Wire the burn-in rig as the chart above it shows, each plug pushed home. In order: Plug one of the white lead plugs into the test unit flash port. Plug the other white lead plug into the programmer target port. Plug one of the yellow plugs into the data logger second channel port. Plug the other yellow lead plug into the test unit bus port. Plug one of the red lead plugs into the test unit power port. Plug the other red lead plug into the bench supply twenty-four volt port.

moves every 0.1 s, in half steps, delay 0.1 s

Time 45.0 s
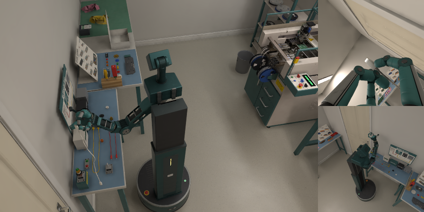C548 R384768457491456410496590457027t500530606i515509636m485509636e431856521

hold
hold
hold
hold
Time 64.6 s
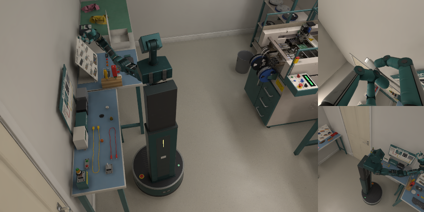C548 R349764658442462428476592471027t500530606i515509636m485509636e422825650

hold
hold
hold
hold
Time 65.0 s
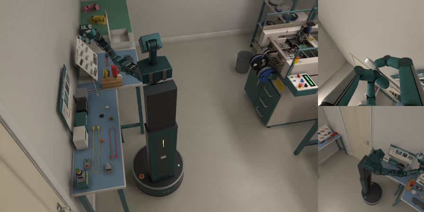C548 R349764658442462428476592471027t500530606i515509636m485509636e422825650

hold
hold
hold
hold
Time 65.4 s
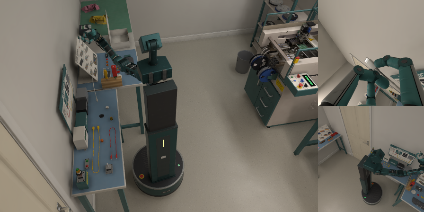C548 R349764658442462428476592471027t500530606i515509636m485509636e422825650

hold
hold
hold
hold
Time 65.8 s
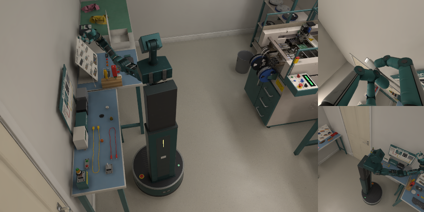C548 R349764658442462428476592471027t500530606i515509636m485509636e422825650

hold
hold
hold
hold
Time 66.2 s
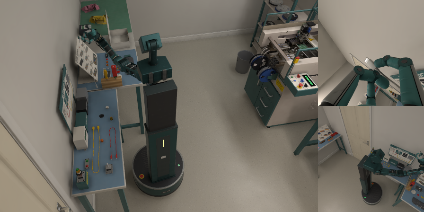C548 R349764658442462428476592471027t500530606i515509636m485509636e422825650

hold
hold
hold
hold
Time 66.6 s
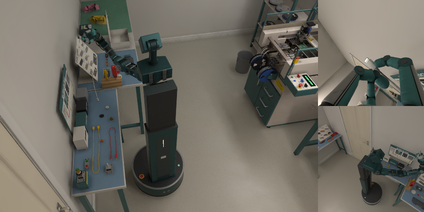C548 R349764658442462428476592471027t500530606i515509636m485509636e422825650

hold
hold
hold
hold
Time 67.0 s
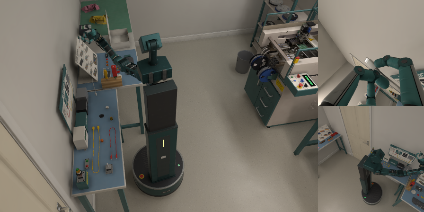C548 R349764658442462428476592471027t500530606i515509636m485509636e422825650

hold
hold
hold
hold
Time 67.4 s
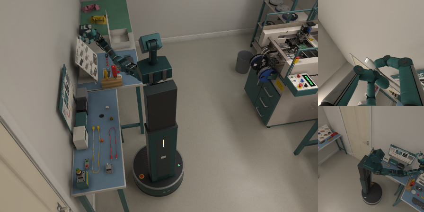C548 R349764658442462428476592471027t500530606i515509636m485509636e422825650

hold
hold
hold
hold
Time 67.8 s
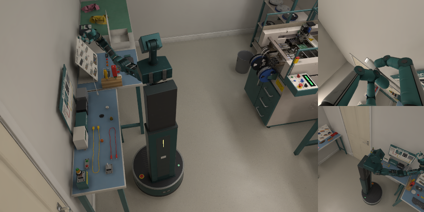C548 R349764658442462428476592471027t500530606i515509636m485509636e422825650

hold
hold
hold
hold
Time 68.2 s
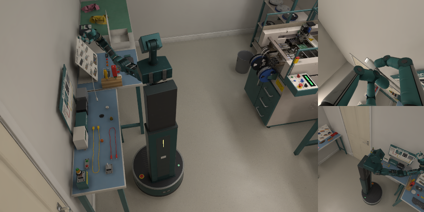C548 R349764658442462428476592471027t500530606i515509636m485509636e422825650

hold
hold
hold
hold
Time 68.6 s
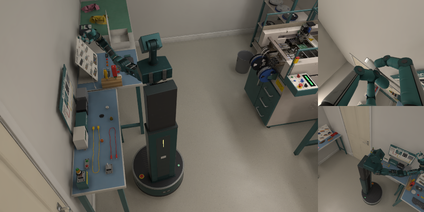C548 R349764658442462428476592471027t500530606i515509636m485509636e422825650

hold
hold
hold
hold
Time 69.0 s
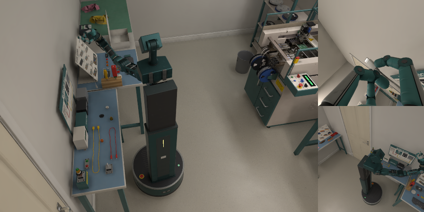C548 R349764658442462428476592471027t500530606i515509636m485509636e422825650

hold
hold
hold
hold
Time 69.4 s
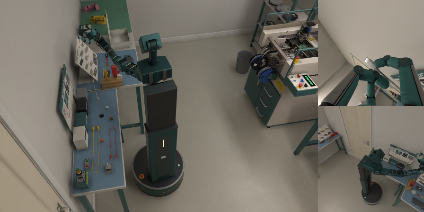C548 R349764658442462428476592471027t500530606i515509636m485509636e422825650

hold
hold
hold
hold
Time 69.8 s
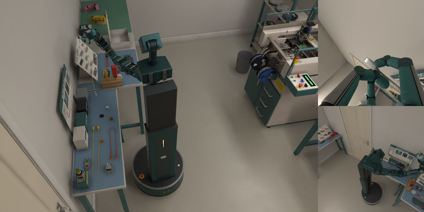C548 R349764658442462428476592471027t500530606i515509636m485509636e422825650

hold
hold
hold
hold
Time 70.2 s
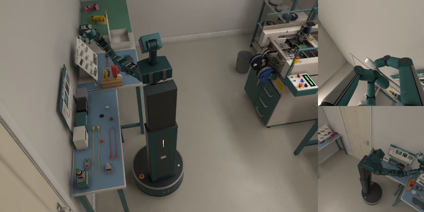C548 R349764658442462428476592471027t500530606i515509637m485509636e422825650

hold
hold
hold
hold
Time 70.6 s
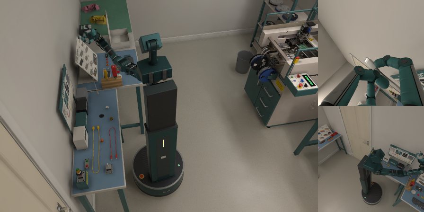C548 R349764658442462428476592471027t500530606i515509636m485509636e422825650

hold
hold
hold
hold
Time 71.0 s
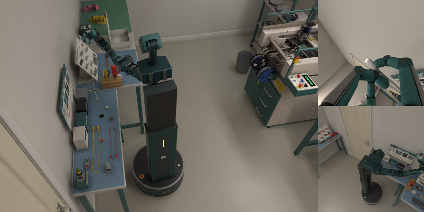C548 R349764658442462428476592471027t500530606i515509636m485509636e422825650

hold
hold
hold
hold
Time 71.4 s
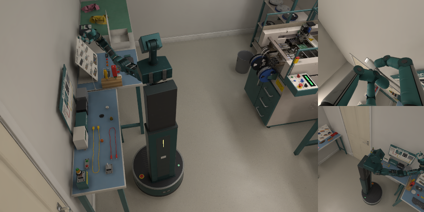C548 R349764658442462428476592471027t500530606i515509637m485509636e422825650

hold
hold
hold
hold
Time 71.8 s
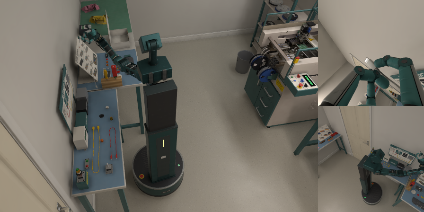C548 R349764658442462428476592471027t500530606i515509636m485509636e422825650

hold
hold
hold
hold
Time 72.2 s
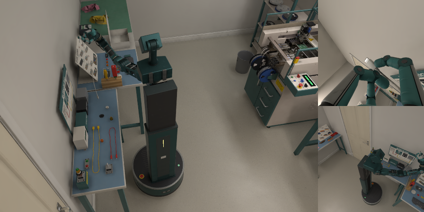C548 R349764658442462428476592471027t500530606i515509636m485509636e422825650

hold
hold
hold
hold
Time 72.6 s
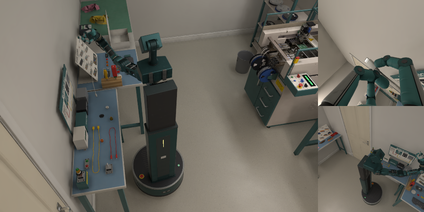C548 R349764658442462428476592471027t500530606i515509636m485509636e422825650

hold
hold
hold
hold
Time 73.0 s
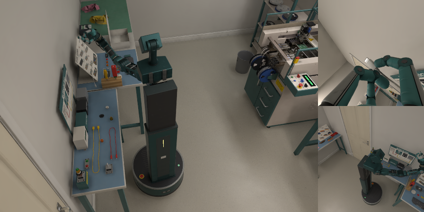C548 R349764658442462428476592471027t500530606i515509636m485509636e422825650

hold
hold
hold
hold
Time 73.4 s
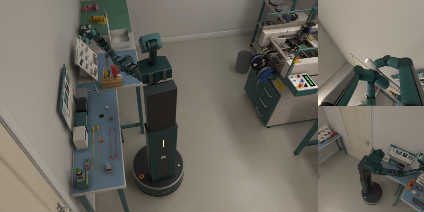C548 R349764658442462428476592471027t500530606i515509636m485509636e422825650

hold
hold
hold
hold
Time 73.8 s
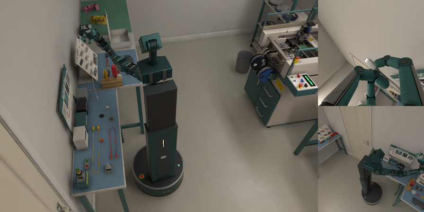C548 R349764658442462428476592471027t500530606i515509636m485509636e422825650

hold
hold
hold
hold
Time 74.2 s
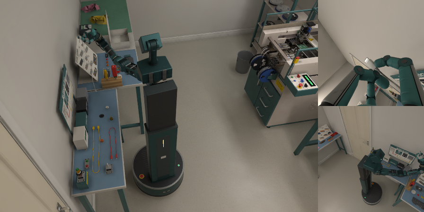C548 R349764658442462428476592471027t500530606i515509636m485509636e422825650

hold
hold
hold
hold
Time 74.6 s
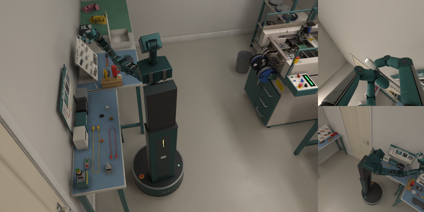C548 R349764658442462428476592471027t500530606i515509636m485509636e422825650

hold
hold
hold
hold
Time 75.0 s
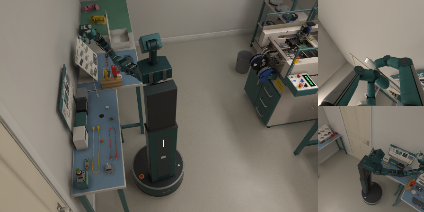C548 R349764658442462428476592471027t500530606i515509636m485509636e422825650

hold
hold
hold
hold
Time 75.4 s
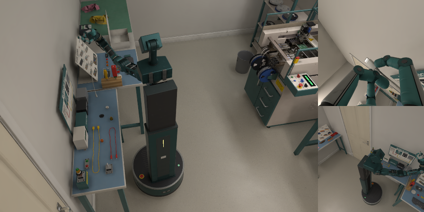C548 R349764658442462428476592471027t500530606i515509636m485509636e422825650

hold
hold
hold
hold
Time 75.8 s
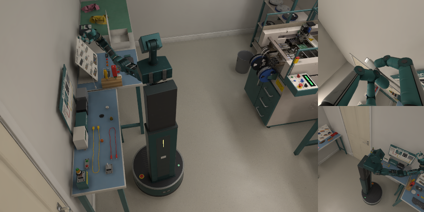C548 R349764658442462428476592471027t500530606i515509636m485509636e422825650

hold
hold
hold
hold
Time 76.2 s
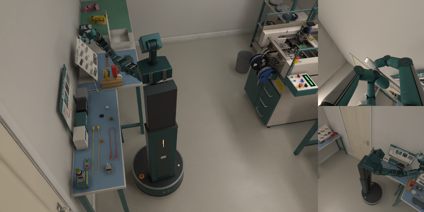C548 R349764658442462428476592471027t500530606i515509636m485509636e422825650

hold
hold
hold
hold
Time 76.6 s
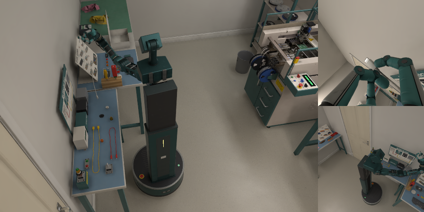C548 R349764658442462428476592471027t500530606i515509636m485509636e422825650

hold
hold
hold
hold
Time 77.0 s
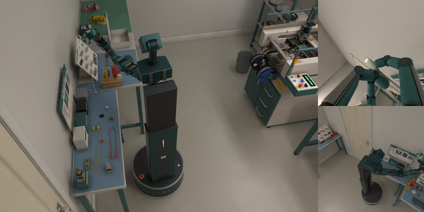C548 R349764658442462428476592471027t500530606i515509636m485509636e422825650

hold
hold
hold
hold
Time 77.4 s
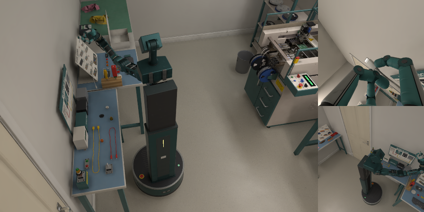C548 R349764658442462428476592471027t500530606i515509636m485509636e422825650

hold
hold
hold
hold
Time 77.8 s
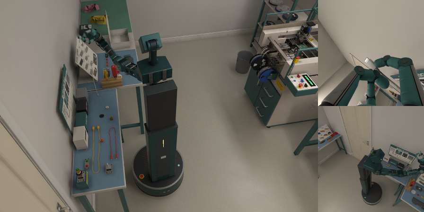C548 R349764658442462428476592471027t500530606i515509636m485509636e422825650

hold
hold
hold
hold
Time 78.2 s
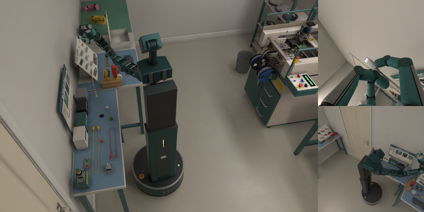C548 R349764658442462428476592471027t500530606i515509636m485509636e422825650

hold
hold
hold
hold
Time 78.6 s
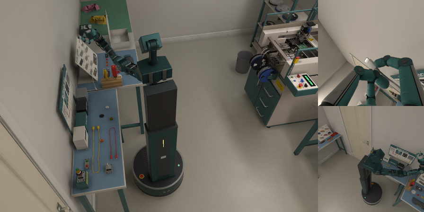C548 R349764658442462428476592471027t500530606i515509636m485509636e422825650

hold
hold
hold
hold
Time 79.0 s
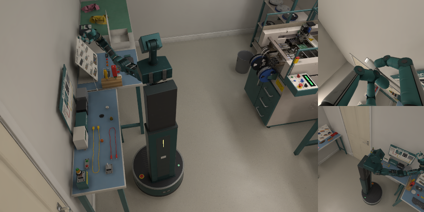C548 R349764658442462428476592471027t500530606i515509636m485509636e422825650

hold
hold
hold
hold
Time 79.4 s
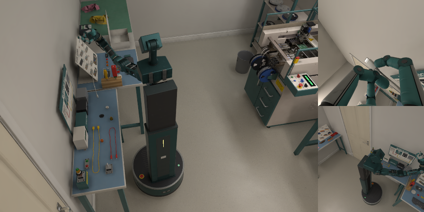C548 R349764658442462428476592471027t500530606i515509636m485509636e422825650

hold
hold
hold
hold
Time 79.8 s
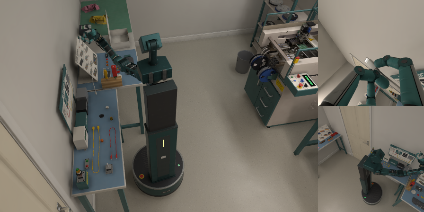C548 R349764658442462428476592471027t500530606i515509636m485509636e422825650

hold
hold
hold
hold
